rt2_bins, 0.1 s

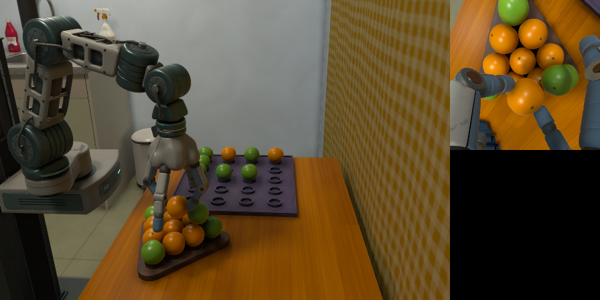R 451 -290 132, 0 0 -100, 98 -20 0, 42, tips 0 -31 157, 97 0 156, 0 30 157, -98 0 156. Base. Camera 650 -1096 580, -10 92 -37, 99 10 -3

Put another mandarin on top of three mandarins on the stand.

0 128 128 122 128 128 128 211 128 128 128 128 128 128 128 128 128 128 128 128 128 128 128
